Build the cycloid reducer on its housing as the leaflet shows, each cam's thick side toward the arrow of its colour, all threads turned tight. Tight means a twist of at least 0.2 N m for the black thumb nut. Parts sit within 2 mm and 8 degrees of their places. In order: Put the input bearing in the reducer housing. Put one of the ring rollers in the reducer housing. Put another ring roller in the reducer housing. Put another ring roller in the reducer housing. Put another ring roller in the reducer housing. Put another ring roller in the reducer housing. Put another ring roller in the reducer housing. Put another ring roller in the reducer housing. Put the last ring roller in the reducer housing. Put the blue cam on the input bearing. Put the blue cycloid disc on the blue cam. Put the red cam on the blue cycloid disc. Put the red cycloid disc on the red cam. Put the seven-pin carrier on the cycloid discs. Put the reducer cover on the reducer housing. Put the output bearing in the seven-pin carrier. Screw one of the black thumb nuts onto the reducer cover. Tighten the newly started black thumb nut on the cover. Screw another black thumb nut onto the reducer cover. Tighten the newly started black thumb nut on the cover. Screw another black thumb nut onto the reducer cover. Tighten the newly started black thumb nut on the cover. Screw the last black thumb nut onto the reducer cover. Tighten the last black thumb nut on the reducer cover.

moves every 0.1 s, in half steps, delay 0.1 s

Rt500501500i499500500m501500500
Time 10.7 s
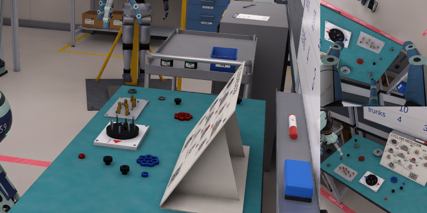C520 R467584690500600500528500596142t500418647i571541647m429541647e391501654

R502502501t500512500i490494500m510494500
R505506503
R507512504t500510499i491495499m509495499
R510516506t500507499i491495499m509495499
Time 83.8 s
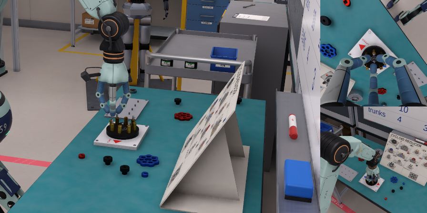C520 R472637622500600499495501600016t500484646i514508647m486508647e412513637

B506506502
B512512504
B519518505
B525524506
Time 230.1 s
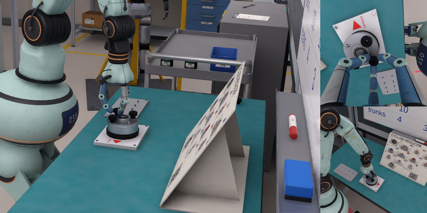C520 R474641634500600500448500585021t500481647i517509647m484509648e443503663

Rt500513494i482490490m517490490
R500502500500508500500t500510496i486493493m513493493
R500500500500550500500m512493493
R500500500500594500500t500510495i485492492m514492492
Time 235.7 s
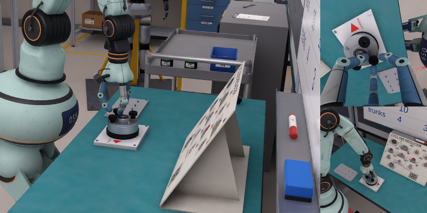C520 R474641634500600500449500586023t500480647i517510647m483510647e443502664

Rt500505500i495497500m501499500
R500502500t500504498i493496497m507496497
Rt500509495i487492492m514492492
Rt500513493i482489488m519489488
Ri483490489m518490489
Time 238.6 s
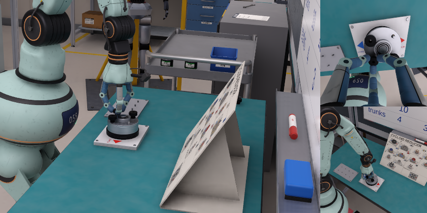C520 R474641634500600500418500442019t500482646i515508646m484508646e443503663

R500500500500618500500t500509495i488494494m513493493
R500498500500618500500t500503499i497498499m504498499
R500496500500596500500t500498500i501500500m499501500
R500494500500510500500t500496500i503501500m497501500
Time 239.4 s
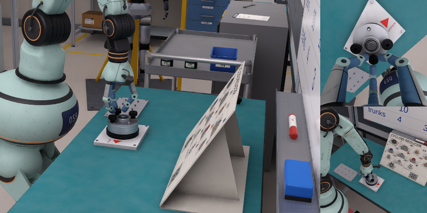C520 R474640634500600500400500497027t500478646i518511646m481509646e442502664

R500500500500382500500t500499501
R500500500500382500500t500499501i501501501m500501500
R502500501500382500500
R502500501500382500500
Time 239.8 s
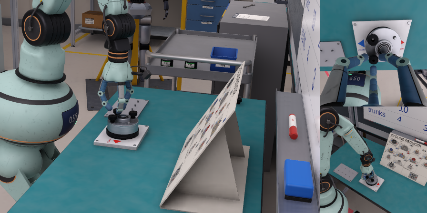C520 R474640634500600500441500420029t500477647i519511646m480511646e442502664

R500500500500380500500
R498500499500380500500
R500500500500382500500
R500500500500382500500
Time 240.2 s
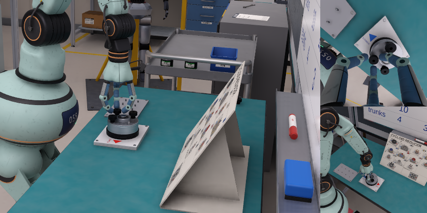C520 R474640634500600500526500404030t500477647i520512647m480511646e442502664

R500500500500382500500
R500500500500384500500
R500500500500382500500
R500500500500380500500
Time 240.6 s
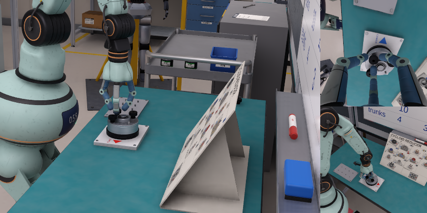C520 R474640634500600500592500460030t500477647i520512647m480511646e442502664

R500500500500382500500
R500500500499382502500
R500500500499382502500
R500500500500380500500
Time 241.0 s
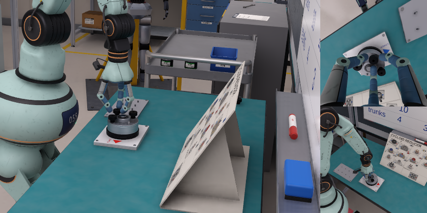C520 R474640634500600500589500546030t500477647i520512647m480511646e442502664

R500500500500382500500
R500500500500380500500
R500500500500382500500
R500502500500382500500
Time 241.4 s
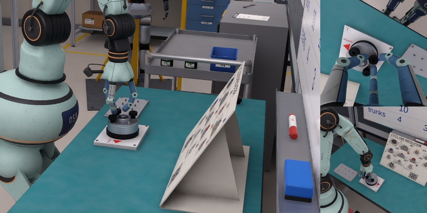C520 R474640634500600500508500600030t500477647i520512647m480511646e442502664

R500506500500392500500t500505500i495497500m504498500
R500506500500436500500
R500504500t500505500i495497500m504498500
Rt500501500i499499500m504498500
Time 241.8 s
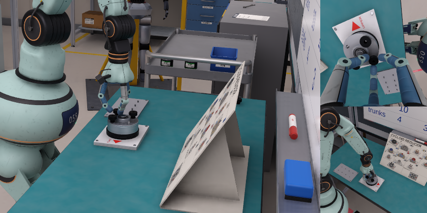C520 R474641634500600500449500586024t500480647i517510647m482510647e443503663

R500502500t500502499i497498498m501499499
Rt500507497i490494495m508495496
R500502500500500500500t500513494i484491491m514492492
R500502500500512500500t500515493i481489489m517490490
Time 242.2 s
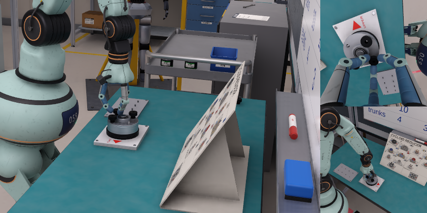C520 R474641634500600500448500585020t500482647i516509647m484509646e443503663

R500502500500554500500
R500500500500596500500
R500500500500616500500
R500502500500620500500
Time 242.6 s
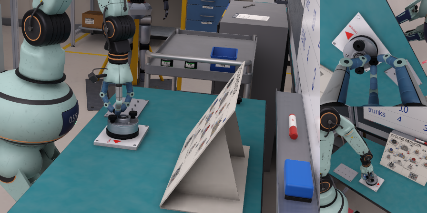C520 R474641634500600500495500600019t500483646i515509646m485509646e443503663

R502500501500620500500
R502500501500616500500
R500500500501618498500
R500500500501620498500
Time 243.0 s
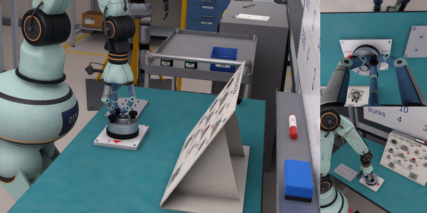C520 R474641634500600500575500567019t500483646i515509646m485509646e443503663

R500500500500620500500
R502500501500618500500
R502500501500618500500
R500500500500618500500
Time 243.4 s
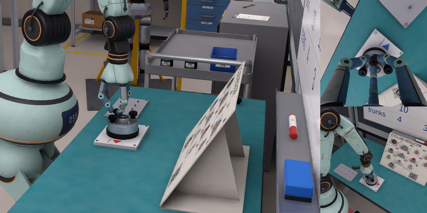C520 R474641634500600500598500483019t500483646i515509646m485509646e443503663

R500500500500620500500
R500500500500618500500
R500500500501618498500
R500500500501620498500
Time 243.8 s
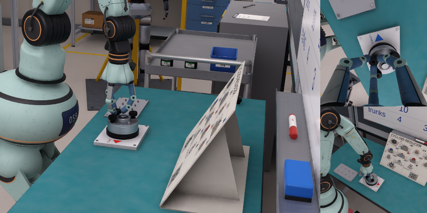C520 R474641634500600500548500412019t500483646i515509646m484509646e443503663

R500500500500620500500
R500500500500618500500
R500500500500618500500
R500500500500618500500i482492491
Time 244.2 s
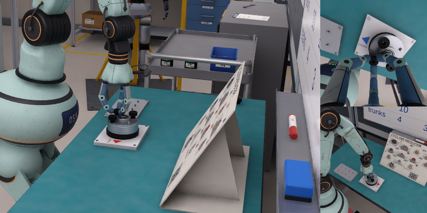C520 R474641634500600500461500408018t500483646i515508646m485509646e443503663

R500500500500620500500
R500500500500620500500
R500500500500618500500
R500500500500620500500t500510496i487493494m512493494
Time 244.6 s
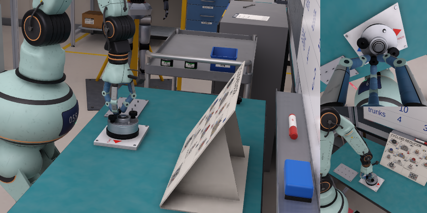C520 R474641634500600500401500484019t500483646i515509646m485509646e443503663

R500498500500620500500t500503499i496497498m504498498
R500496500500596500500t500499500i501500500m499501500
R500494500500508500500t500496500i502501499m497502500
R500492500500424500500t500496499i502502499m497501499
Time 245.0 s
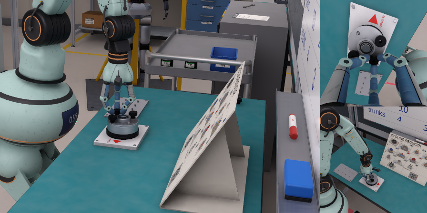C520 R474641634500600500410500543022t500481647i517509647m483510646e443503663

R500494500500388500500m497501500
R500498500500382500500t500498500i502501500m499500500
R500500500500380500500m499500501
R500500500500382500500i501501501
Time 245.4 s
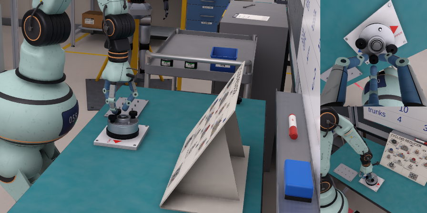C520 R474640634500600500407500464028t500478646i519511646m481511646e442502664

R500500500500382500500
R500500500500380500500i501501500m499501500
R500500500500380500500
R500500500500382500500
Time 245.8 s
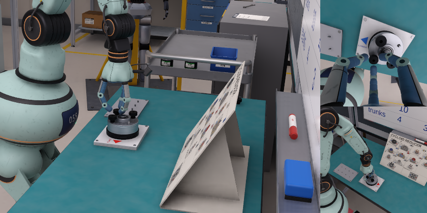C520 R474640634500600500482500402030t500477646i520512647m480512646e442502664

R500500500500382500500
R500500500500380500500
R500500500500382500500
R500500500499382502500
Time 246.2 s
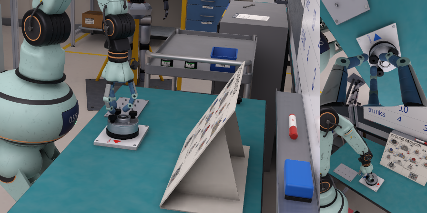C520 R474640634500600500557500418030t500477646i520512646m480512646e442502664

R500500500499382502500
R500500500500382500500
R501500498500382500500
R500500500500382500500
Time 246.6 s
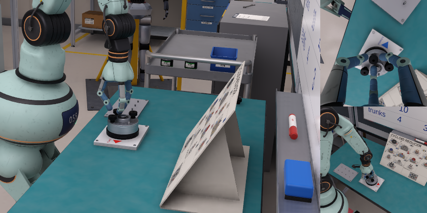C520 R474640634500600500600500493030t500477646i520512646m480512646e442502664

R500500500500382500500
R500500500500382500500
R500500500500382500500
R500500500500380500500
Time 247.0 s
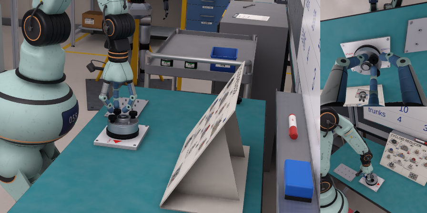C520 R474640634500600500568500573030t500477646i520512646m479512646e442502664

R500500500500382500500
R500500500500382500500
R500500500498382499500
R500500500498392499500t500504500i496498500m504498500
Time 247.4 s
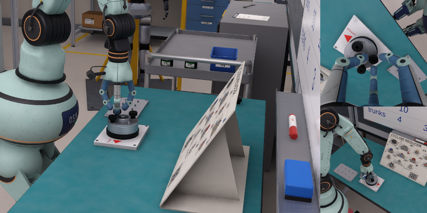C520 R474640634500600500474500596030t500477646i520512646m479512646e442502664

R500500500500438500500
R500500500500478500500t500504500i496498500m504497500
Rt500504500i496498500m504497500
Rt500504500i496497500m504497500
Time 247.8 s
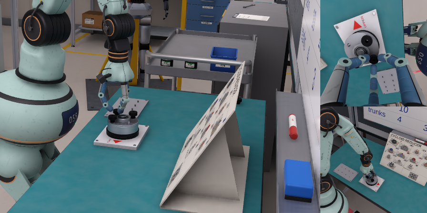C520 R474640634500600500447500585022t500481646i517510647m483510647e442502664

Rt500499500i499499500m501500500
R500502500t500505497i493496496m507496496
hold
Rt500506498i493496497m507496497
Ri493496497
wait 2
R500502500500548500500
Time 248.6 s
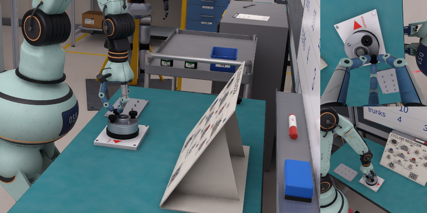C520 R474640634500600500448500585017t500484646i515509646m486508646e442502664

R500502500500596500500
R500504500500614500500
R500506500502614501500
R500506500502614501500t500503499i494498497m506496497
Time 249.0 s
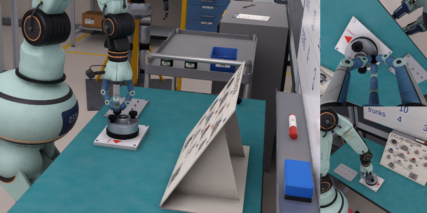C520 R474639634500600500522500598013t500486645i513506645m488508646e442502664

R500508500500614500500t500504499i493497497m507495497
R500508500500614500500i492497497m507494496
R500508500500614500500t500504498i491496496m508494495
R500510500500616500500t500505498i490496496m509494495
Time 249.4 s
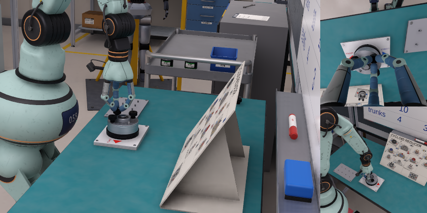C520 R474639634500600500582500557011t500488645i513506645m488508645e442502664

R500510500501614498500t500506497i489495494m510493494
R498508499503614499500i488495494m511493494
R500508500502616501500t500507497i487494494m512492493
R500508500500616500500t500508496i486493492m513492492
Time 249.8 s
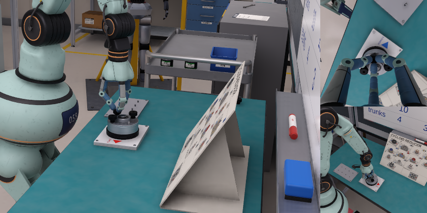C520 R474639634500600500597500475011t500488644i513506645m488507645e442502664

R499508502500614500500t500509495i485493491m514491491
R499508502500614500500t500510495i484492491m515491491
R499508502500610500500t500511495i483492490m517490490
R499508502500584500500t500511494i482491489m518490489
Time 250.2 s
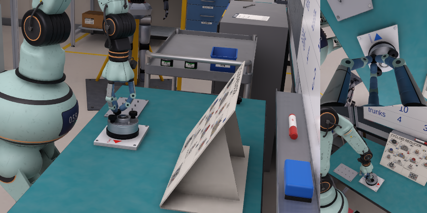C520 R474639634500600499545500411010t500488644i512506645m488507645e442502664

R499508502501556498500t500512493m519489488
R499508502501544498500t500513493i481490488m519488487
R499508502502542501500i480489486m520488486
R500508500502540501500t500514492i479489486m521487486
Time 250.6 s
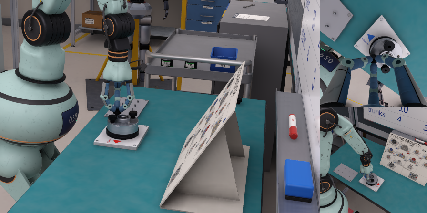C520 R474639634500600500504499400010t500488644i512506645m488507645e442502664

R499508502500540500500t500515491i478488484m522487484
R501508503500540500500
R501508503502542501500t500517490i476488483m524486483
R502508501502542501500i475487482m524485482
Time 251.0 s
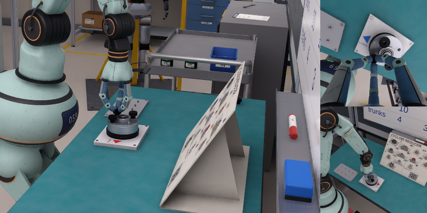C520 R474639634500600500475500403010t500488644i513506645m489508645e442502664

R502508501500540500500t500518489i474487481m525484481
R502508501500530500500t500519488i473486480m526484480
R502508501500520500500i472486479m526483479
R501500498500500500500t500520487i471486478m527483478
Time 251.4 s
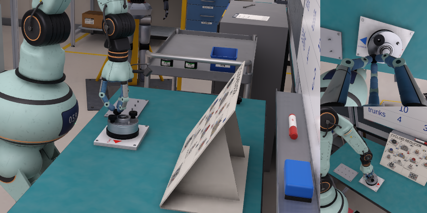C520 R474639634500600500452500412011t500488644i514505645m489508645e442502664

hold
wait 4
Rt500516490i475488483m523486483
Rt500504497i490496494m509494494
Rt500491501i504505500m494502500
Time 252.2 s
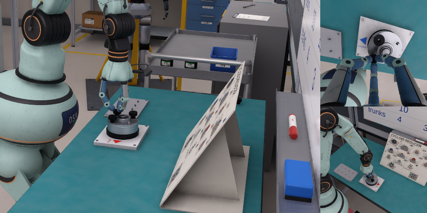C520 R474639634500600500454500411010t500487644i513505645m489507645e442502664

R502500501t500488502i508507501m490505501
Rt500487503i510508503m489506502
Rt500494502i506504502m493504502
Rm498501501
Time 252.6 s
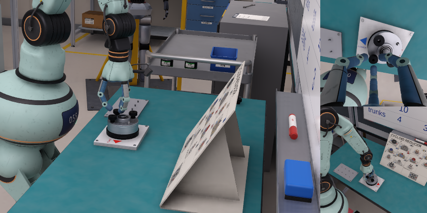C520 R474639634500600500454500411032t500475647i520512646m480512646e442502664

Rt500501500
R503490502
R511476509
R531476526500488500500
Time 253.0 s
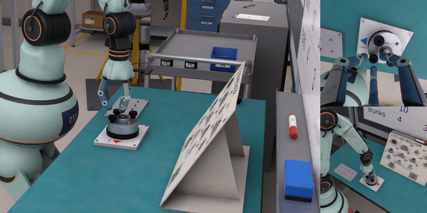C520 R475638635500600500454500411033t500476647i521512647m479512647e441502665

R558484544500474500500
R581496560502458501500
R595504571502448501500
R603510578501442498500
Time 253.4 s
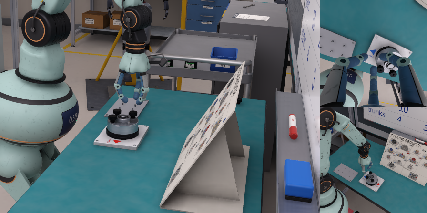C520 R488635645499600499476499403033t500476647i521512647m479512647e442502668

R601512580501440498500
R601510580503438499500
R603510581503438499500
R603512578501440498500
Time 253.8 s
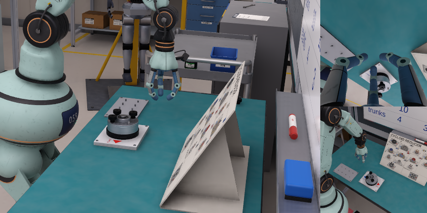C520 R511637662499600499521499402033t500476647i521512647m479512647e455507671

R603512578501440498500
R603512578503438499500
R603512578503440499500
R603512578502440497500
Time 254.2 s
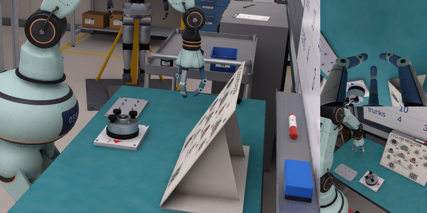C520 R533639679499600499562500421033t500476647i521512647m479512647e469515677

R601510577502440497500
R601512580501438498500
R603512578501440498500
R601512577501440498500
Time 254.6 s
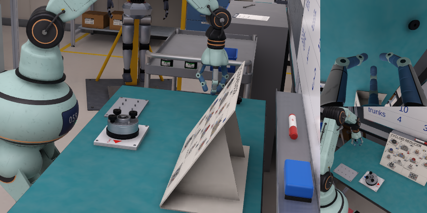C520 R558642698500600499592500462033t500476647i521512647m479512647e486532687

R598514573501440498500
R586518563501440498500
R567522552501442498500
R547526535501452498500
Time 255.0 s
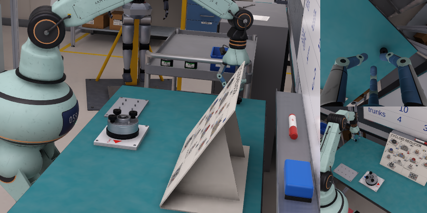C520 R575644711500600499600500500033t500476647i521512647m479512647e495548693

R525526517501468498500
R510518506501482498500
hold
R500502500
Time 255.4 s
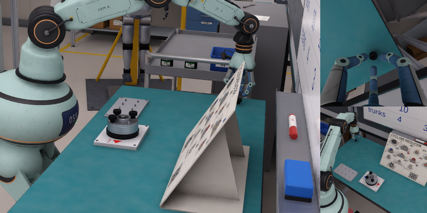C520 R580649715500600500598500522033t500476647i521512647m479512647e499559696

hold
hold
R498508499
R498518499
R501524498
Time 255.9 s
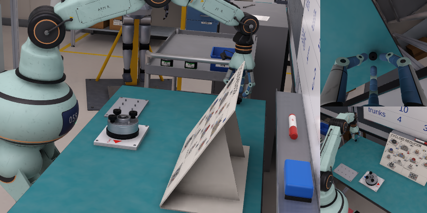C520 R580649715501600500598499522033t500476647i521512647m479512647e499559696

R501524498t500505500i496497500m505497500
R500520500
R500516500t500505500i495497500m505497500
R500508500t500505500i495497500m505497500
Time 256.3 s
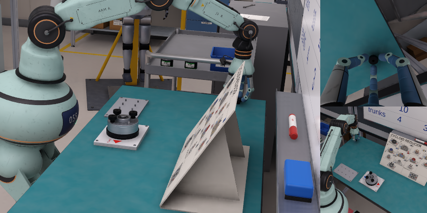C520 R580655714500600500598500522024t500480647i518510647m483510647e500562696

Rt500501500i495498500m501500500
Rt500503498i496498498m505497498
Rt500509496i490494494m511493494
Rt500511495i487493492m514492492
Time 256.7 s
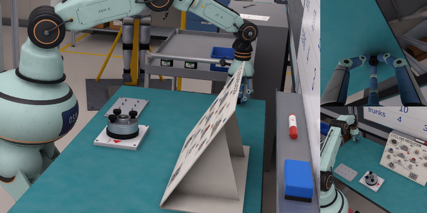C520 R580655714500600500598500522021t500481647i516509647m484510647e500562696

Ri488493493
R498496499i489493494
R496482495
R488464488500498500500
